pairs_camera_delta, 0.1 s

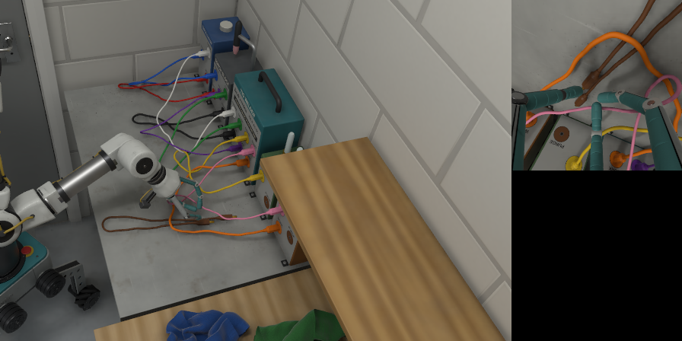R -174 112 1628, 43 48 76, -24 -75 61, 18, tips 0 -29 199, 7 4 200, -7 4 200. Base. Camera 1372, 13 -65 -75

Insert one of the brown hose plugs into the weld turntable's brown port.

position x=-5 y=+12 z=+13 rotation rx=-0.2 ry=+2.4 rz=+3.0 grip=+1 thumb thumb_x=+0 thumb_y=-1 thumb_z=+0 index index_x=+0 index_y=+0 index_z=+0 middle middle_x=+0 middle_y=+0 middle_z=+0 | base forward=+0 left=+0 turn_left=+0.0
